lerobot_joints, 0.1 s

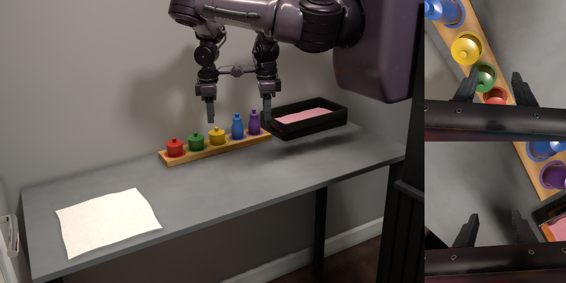R joints 98 -11 -112 75 -69 14 116, 440 114 152, 0 0 -100, 87 -49 0, 50. L joints 105 42 -124 87 -67 12 15, 532 275 151, 0 0 -100, -87 49 0, 50. Torso joints 793. Base. Camera -657 839 646, 83 -39 -41, -45 -89 -7
{"right_j1.pos": 98.4, "right_j2.pos": -10.7, "right_j3.pos": -111.7, "right_j4.pos": 75.2, "right_j5.pos": -69.4, "right_j6.pos": 13.6, "right_j7.pos": 116.0, "right_grip.pos": 46, "left_j1.pos": 105.0, "left_j2.pos": 42.1, "left_j3.pos": -124.0, "left_j4.pos": 87.5, "left_j5.pos": -66.6, "left_j6.pos": 11.7, "left_j7.pos": 15.4, "left_grip.pos": 46, "t1.pos": 792.7, "forward.pos": 0.0, "left.pos": 0.0, "turn_left.pos": 0.0}

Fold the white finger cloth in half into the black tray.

{"right_j1.pos": 98.4, "right_j2.pos": -11.2, "right_j3.pos": -111.8, "right_j4.pos": 74.6, "right_j5.pos": -69.5, "right_j6.pos": 13.8, "right_j7.pos": 115.9, "right_grip.pos": 46, "left_j1.pos": 104.9, "left_j2.pos": 42.3, "left_j3.pos": -124.1, "left_j4.pos": 87.3, "left_j5.pos": -66.5, "left_j6.pos": 11.8, "left_j7.pos": 15.1, "left_grip.pos": 46, "t1.pos": 792.8, "forward.pos": 1.3, "left.pos": 4.1, "turn_left.pos": 0.4}
